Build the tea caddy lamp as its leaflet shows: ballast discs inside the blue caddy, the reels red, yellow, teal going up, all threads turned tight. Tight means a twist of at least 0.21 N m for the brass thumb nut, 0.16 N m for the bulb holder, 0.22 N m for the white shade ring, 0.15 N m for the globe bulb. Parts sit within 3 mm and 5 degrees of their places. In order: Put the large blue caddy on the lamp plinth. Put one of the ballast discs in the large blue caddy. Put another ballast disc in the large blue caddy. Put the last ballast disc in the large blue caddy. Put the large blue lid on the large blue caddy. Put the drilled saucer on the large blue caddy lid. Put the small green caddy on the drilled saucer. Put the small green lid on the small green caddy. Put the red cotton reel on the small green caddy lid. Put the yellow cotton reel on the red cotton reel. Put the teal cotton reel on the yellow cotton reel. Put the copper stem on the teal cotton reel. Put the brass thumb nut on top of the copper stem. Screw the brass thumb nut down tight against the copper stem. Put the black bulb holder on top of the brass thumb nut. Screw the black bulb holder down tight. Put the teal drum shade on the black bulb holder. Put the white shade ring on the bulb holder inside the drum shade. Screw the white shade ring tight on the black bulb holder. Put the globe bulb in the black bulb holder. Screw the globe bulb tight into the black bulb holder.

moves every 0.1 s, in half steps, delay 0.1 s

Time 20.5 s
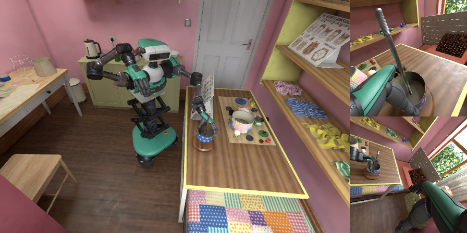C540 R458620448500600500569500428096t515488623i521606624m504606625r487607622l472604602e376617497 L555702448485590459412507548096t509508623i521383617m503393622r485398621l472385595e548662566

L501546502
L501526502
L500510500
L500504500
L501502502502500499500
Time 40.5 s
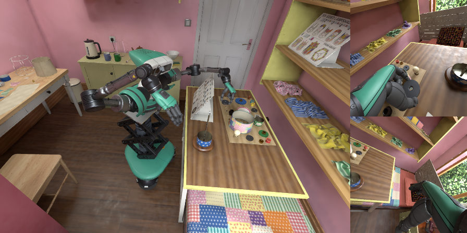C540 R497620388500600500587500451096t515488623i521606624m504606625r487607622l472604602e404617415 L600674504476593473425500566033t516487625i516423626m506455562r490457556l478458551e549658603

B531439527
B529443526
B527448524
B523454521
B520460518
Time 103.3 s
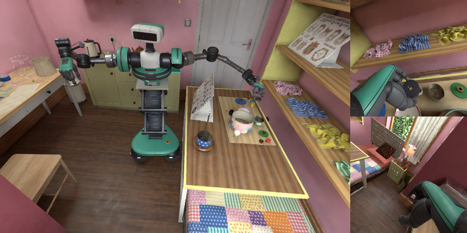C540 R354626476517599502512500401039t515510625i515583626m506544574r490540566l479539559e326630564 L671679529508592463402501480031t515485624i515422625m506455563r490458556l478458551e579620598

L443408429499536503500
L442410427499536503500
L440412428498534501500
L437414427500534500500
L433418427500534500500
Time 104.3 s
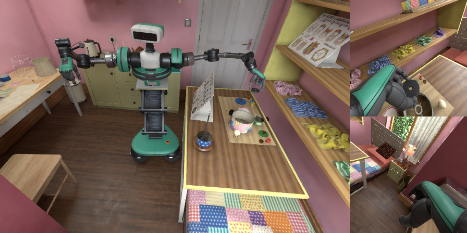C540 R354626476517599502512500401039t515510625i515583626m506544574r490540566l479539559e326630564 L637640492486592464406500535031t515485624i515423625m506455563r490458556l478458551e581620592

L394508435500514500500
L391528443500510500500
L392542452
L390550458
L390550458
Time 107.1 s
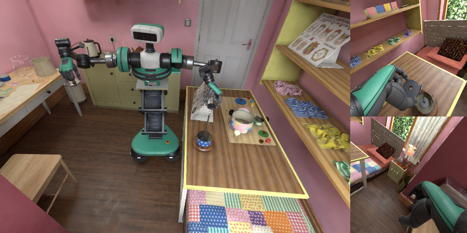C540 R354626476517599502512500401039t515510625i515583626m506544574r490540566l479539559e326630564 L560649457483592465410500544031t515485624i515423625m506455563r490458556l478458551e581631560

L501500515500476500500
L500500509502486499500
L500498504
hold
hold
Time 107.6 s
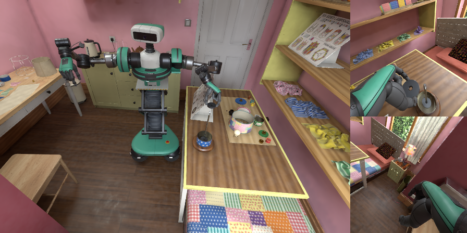C540 R354626476517599502512500401039t515510625i515583626m506544574r490540566l479539559e326630564 L560649460489592464405500530031t515485624i515423625m506455563r490458556l478458551e580631558

hold
Le501490502
Le502482504
hold
Le504480507
hold
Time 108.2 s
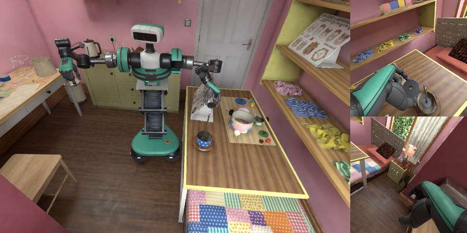C540 R354626476517599502512500401039t515510625i515583626m506544574r490540566l479539559e326630564 L560649460489593464405500530031t515485624i515423625m506455563r490458556l478458551e581629558

Le504480507
L499502503
L500498500498500501500
hold
hold
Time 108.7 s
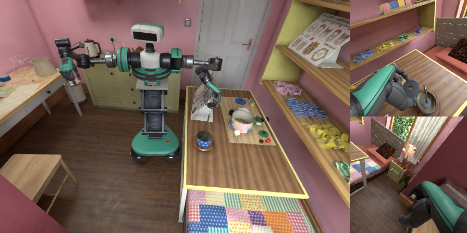C540 R354626476517599502512500401039t515510625i515583626m506544574r490540566l479539559e326630564 L560649460488592463405500531031t515485624i515423625m506455563r490458556l478458551e581626560

hold
L492498477
L484498454
L480502443
L484506450
L491504471
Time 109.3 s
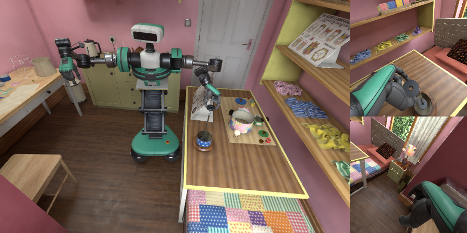C540 R354626476517599502512500401039t515510625i515583626m506544574r490540566l479539559e326630564 L558649453488592463405500531031t515485624i515423625m506455563r490458556l478458551e579625553

L497500490
hold
hold
hold
L500500500
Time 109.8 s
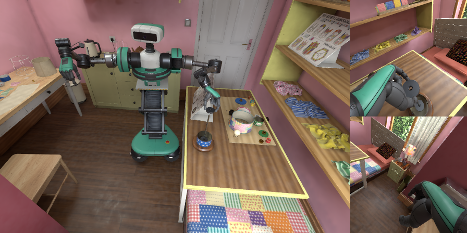C540 R354626476517599502512500401039t515510625i515583626m506544574r490540566l479539559e326630564 L557650449488592463405500531031t515485624i515423625m506455563r490458556l478458551e577626549

L500506500
L501510502
L501510502
L501508502
L500506500
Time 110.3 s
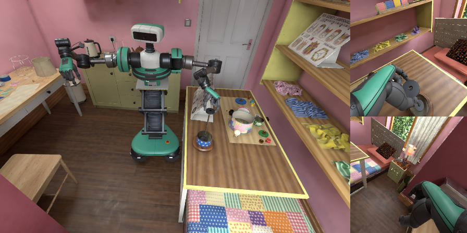C540 R354626476517599502512500401039t515510625i515583626m506544574r490540566l479539559e326630564 L557652449488592463405500531031t515485624i515423625m506455563r490458556l478458551e578626549

L500502500
hold
hold
L500502500
L500522500
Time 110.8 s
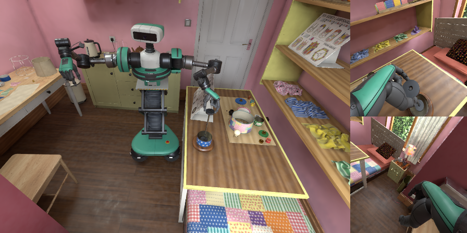C540 R354626476517599502512500401039t515510625i515583626m506544574r490540566l479539559e326630564 L557653449488592463405500531031t515485625i515423625m506455563r490458556l478458551e578626549

L501546502
L501574502
L501588502
L501602502
L501608502
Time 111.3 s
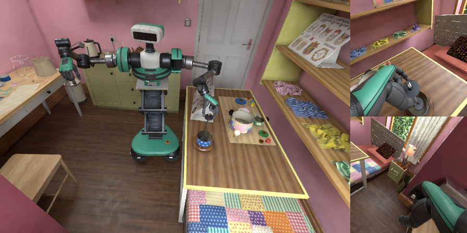C540 R354626476517599502512500401039t515510625i515583626m506544574r490540566l479539559e326630564 L557666449488592463405500531031t515485625i515423625m506455563r490458556l478458551e578629551

L499612503
L499612503
L501612502
L501608502
L501592502
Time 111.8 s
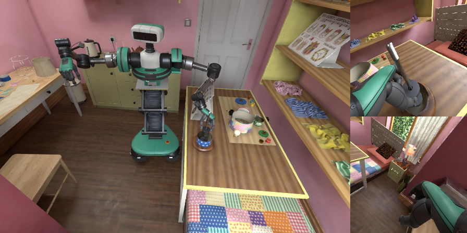C540 R354626476517599502512500401039t515510625i515583626m506544574r490540566l479539559e326630564 L557694449488592463405500531031t515485625i515423625m506455563r490458556l478458551e577636550

L501572502
L501546502
L501528502
hold
hold
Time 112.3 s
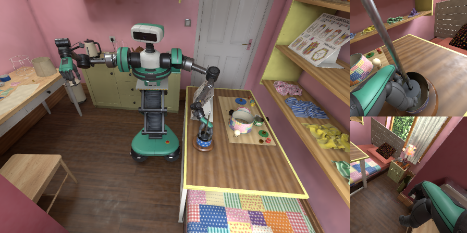C540 R354626476517599502512500401039t515510625i515583626m506544574r490540566l479539559e326630564 L557711449488592463405500531031t516485625i515423625m506455563r490458556l478458551e576642548

hold
L501498502t500491499i501508499r500499500
Lt500497500i500502500r500499500
Lt500501500i500499500r500501500
Lt500501500i500499500r500501500
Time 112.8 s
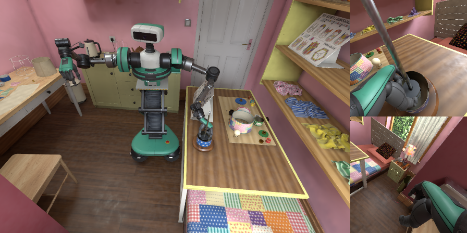C540 R354626476517599502512500401039t515510625i515583626m506544574r490540566l479539559e326630564 L557712449488592463405500531032t516486625i515423625m506455563r490457556l478458551e576642548

Lt500502500i500498500
Lt500504500i500495500m500501504r500500503l500501503
Lm500501507r500501503
Li500495500
Lr500500502l500500502
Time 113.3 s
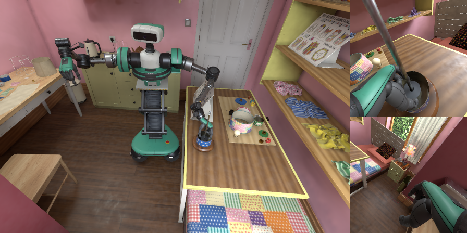C540 R354626476517599502512500401039t515510625i515583626m506544574r490540566l479539559e326630564 L557711449488592463405500531036t516489625i515420625m506456566r490459558l478459553e576642548

L500500500t499501500i500495500r500500502
Li500495500
Lt499502500i500495500r500500502l501500501
L501494502i500495500
L504474507i500494500r500500501l501501501
L510452518
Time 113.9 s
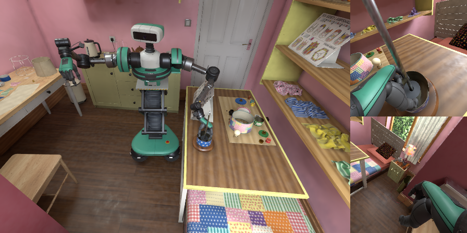C540 R354626476517599502512500401039t515510625i515583626m506544574r490540566l479539559e326630564 L557711449488592463405500531037t515489625i515418626m506456570r490459562l478460555e576642548

L519434538500498500500i500499500m500500501r500501501l500501501
L530430559t500499500i500503500m500500503r500500502l500500502
L547432577500496500500m500500503l500500502
L563438586500492500500m500500503r500500502
L574440585500488500500r500500502l500500501
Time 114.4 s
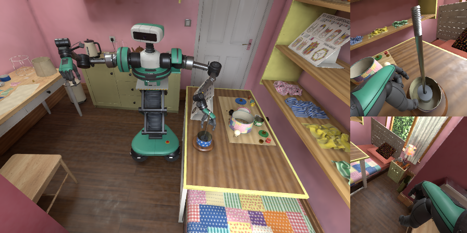C540 R354626476517599502512500401039t515510625i515583626m506544574r490540566l479539559e326630564 L563697460489592463404500529039t515490625i515416625m506456572r490459564l478460558e581635561

L578442580501486502500l500500501
L583442575501486502500m500500501r500500501
L586442574502484499500
L589444574502482499500l501500501e489478588
L587446575500478500500e485488581
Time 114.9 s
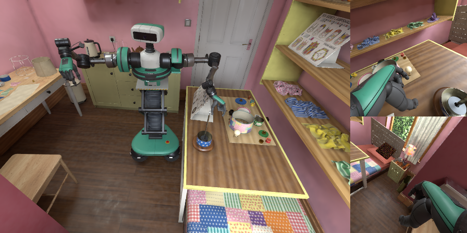C540 R354626476517599502512500401039t515510625i515583626m506544574r490540566l479539559e326630564 L582682480493592462402500517038t515490625i515416625m506456574r490459566l478460559e582625586

L586450578500476500500
L586454581500474500500
L584462586500470500500
L580470591500466500500
L574480596499462498500
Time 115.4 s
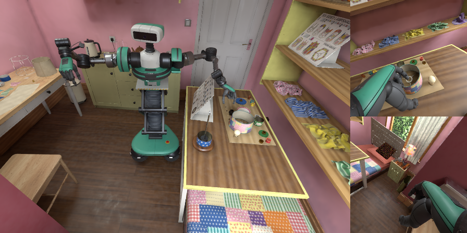C540 R354626476517599502512500401039t515510625i515583626m506544574r490540566l479539559e326630564 L604670500501592461400500496038t515490625i515416625m506456574r490459566l479461560e577622605

L569490601501458497500
L563504607502456499500e472498549
L560514609500456500500
L559526607500456500500
L557534603500456500500
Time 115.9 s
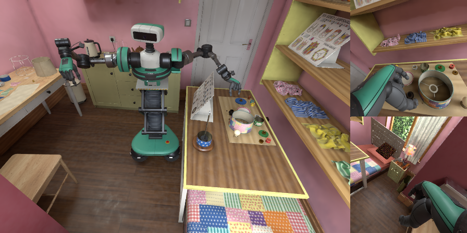C540 R354626476517599502512500401039t515510625i515583626m506544574r490540566l479539559e326630564 L621669526515592463408500462038t515490625i515416625m506456574r490459566l479461560e570620618

L556544602502456499500
L557548599501458497500
L558554596501460497500
L559560591500464500500
L563564586500466500500e505516497
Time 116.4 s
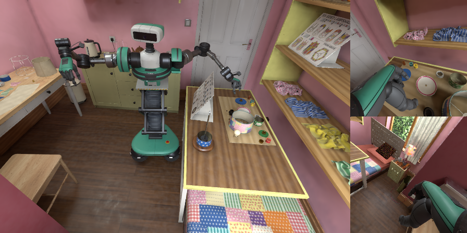C540 R354626476517599502512500401039t515510625i515583626m506544574r490540566l479539559e326630564 L636680552528592471427500431038t515490625i515416625m506456574r490459566l479461560e566619623

L566566582500468500500
L568570577500470500500
L567574575500470500500
L566576571501472497500
L566576566501474497500
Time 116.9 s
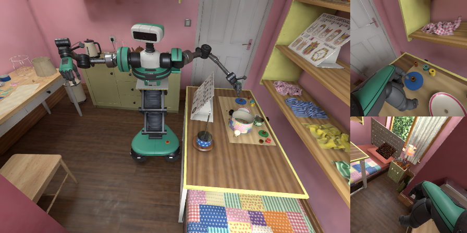C540 R354626476517599502512500401039t515510625i515583626m506544574r490540566l479539559e326630564 L652698573534592479449500414038t515490625i515416625m506456574r490459566l479461560e569623620

L559572557502480499500
L547564545500484500500
L532550528500490500500
L520538516499494498500
L508522507
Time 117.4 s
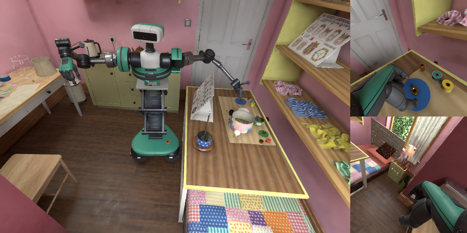C540 R354626476517599502512500401039t515510625i515583626m506544574r490540566l479539559e326630564 L666715586538591486464500407038t515490625i515416625m506456574r490459566l479461560e575630610

L503508501500498500500
hold
hold
hold
hold
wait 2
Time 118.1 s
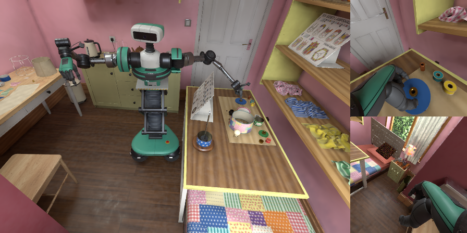C540 R354626476517599502512500401039t515510625i515583626m506544574r490540566l479539559e326630564 L667717587538591486465500406038t515490625i515416625m506456574r490459566l479461560e576631608

hold
L502514495t500498500i500503500
L502530492t500496500i500505500
L502536492
L501532497t500496500i500504500
L499518498t500501500i500501500
Lt500496499i500505499m500500499l500500499
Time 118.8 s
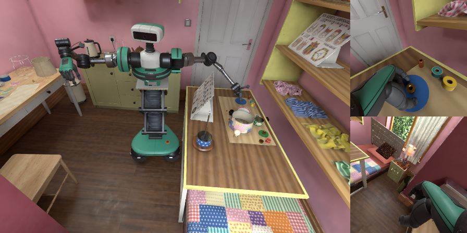C540 R354626476517599502512500401039t515510625i515583626m506544574r490540566l479539559e326630564 L668723586538591486465500406032t515486625i515421626m506456574r490459566l479461560e578633604

L500504500t499491499i501510499m500500497r500500497l500500497
Lt499488498i501512498
Lt499490499i501507499m500500497r500500497
Lt498504501i499492501m500500502r500500502l500500502
L500498500t498509501i499489501l500500502
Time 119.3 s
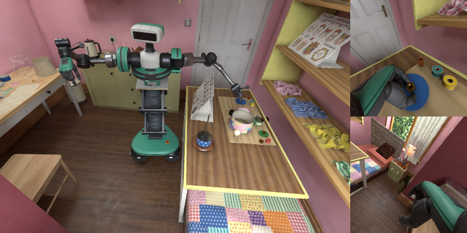C540 R354626476517599502512500401039t515510625i515583626m506544574r490540566l479539559e326630564 L667724586538591486465500406017t517476623i516432624m506456571r490459563l479460557e578633603

Lt497511501i499490501m500500503
Lt497509500i500496500r500500501l500500501
L500500500i500501500
hold
hold
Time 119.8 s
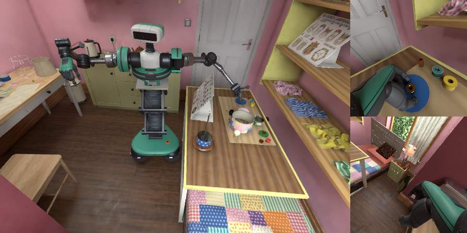C540 R354626476517599502512500401039t515510625i515583626m506544574r490540566l479539559e326630564 L667724586538591486465500406032t515486624i515421625m506456574r490460566l479461559e578633604

hold
Lt499498500i500502500
Lt500491500i500508500
Lt500487500i500512500
Lt500488500i500512500
Lt500489500i501510500
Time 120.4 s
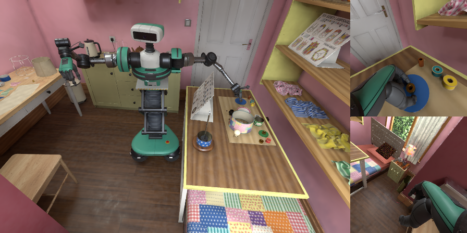C540 R354626476517599502512500401039t515510625i515583626m506544574r490540566l479539559e326630564 L667724586538591486465500406019t515479624i515432625m507456574r490460566l479461559e578633604

Lt499490500i500502500
Lt499500499i500503499
Lt500496498i501507497m500500498r500500498l500500498
Lt500494497i502512496m500500497r500500497
Lt501492498i502510497m500500497l501500497
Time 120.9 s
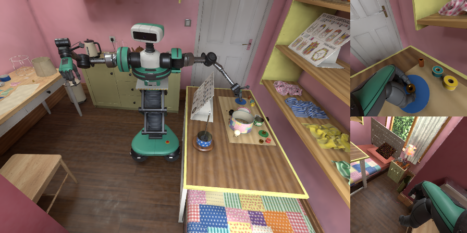C540 R354626476517599502512500401039t515510625i515583626m506544574r490540566l479539559e326630564 L667724586538591486465500406012t516474624i515436625m507456573r490460565l479460558e578633604

Lt500493499i501506499m500500497r500500497
Lt500497500i500503500m500500497r500500497l501499498
Lm500500497l500500498
Li500504499m500500497r499499498l500500498
Ll500499498
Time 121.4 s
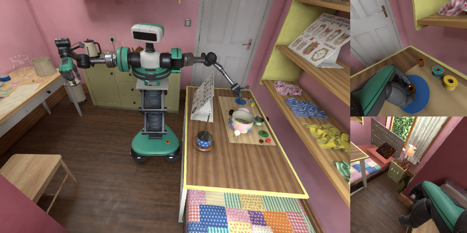C540 R354626476517599502512500401039t515510625i515583626m506544574r490540566l479539559e326630564 L667724586538591486465500406013t516474624i515436625m507456568r490459560l479460555e578633604

Lt500495499i501506499l500499499
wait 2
L500496500
L501474497e494500517
L499448494
L491426480500502500500
L481418458500504500500t501494499
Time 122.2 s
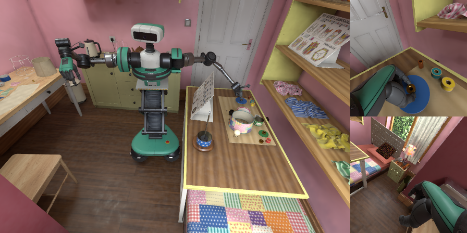C540 R355626476517599502512500401039t515510625i515583626m506544574r490540566l479539559e326630564 L667719585538591486465500406012t515474624i516437626m507456567r490459560l478459554e577633607

L471426427500508500500t501492499i501507498m500500499r500499499l500500499
L462442402500510500500t501491498i501509497m500499498r500499498
L454456388500512500500t501490498i501510497m500500497l500499498
L451462386500516500500t501489497i501511497m500499498r500499498
L449464387500520500500m500499498r500499498e509500479
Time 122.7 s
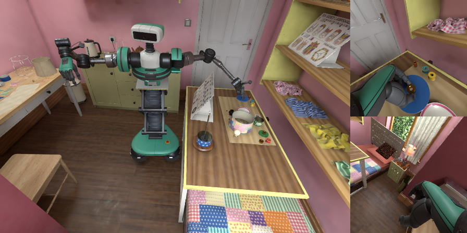C540 R354626476517599502512500401039t515510625i515583626m506544574r490540566l479539559e326630564 L660703567537591484459500409012t516473624i515437625m507456565r490458558l478459553e576628609

L447464388500522500500l500500499e510504476
L445464388500526500500e510504476
L444462389500532500500e506502483
L441460393498538501500t501491498i501510497
L440458396498540501500t501494499i501507498
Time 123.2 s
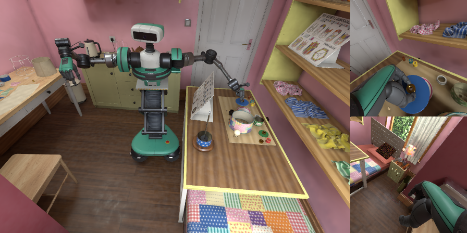C540 R354626476517599502512500401039t515510625i515583626m506544574r490540566l479539559e326630564 L646693539533591477441501419012t516473624i515437626m507455563r490457556l478458551e578628603

L440454399500544500500t501495499i501506498m500501501
L438454400500548500500t501496499i501505499m500501502r500501502l501501501
L435452403500550500500l501501502
L434452404498552501500t500494499m500500502r500501502
L432450405498554501500
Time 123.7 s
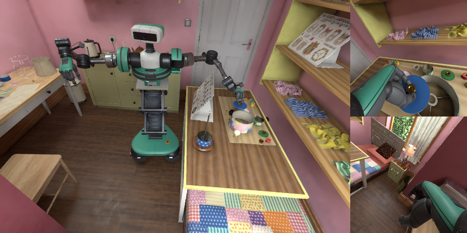C540 R354626476517599502512500401039t515510625i515583626m506544574r490540566l479539559e326630564 L631682513522591466415501447013t516474624i515437626m507456565r490458558l478459552e580627599

L431448408498556501500
L427446410500558500500t500495499
L425446413500558500500t501494499i501507498
L421446418499558503500t501495499i500506498e507510471
L418446422499556503500
